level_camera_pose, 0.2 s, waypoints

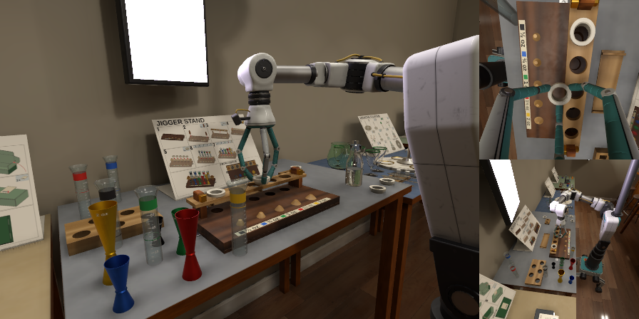R 55 205 692, 1 100 -1, -15 1 99, 42, tips 0 -26 199, 24 14 199, -24 15 199. Base. Camera 308, -1 21 98, 100 3 0
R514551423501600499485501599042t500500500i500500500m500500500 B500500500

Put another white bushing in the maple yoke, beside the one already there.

R499552423500600500485500599028t500518495i475484491m525485491
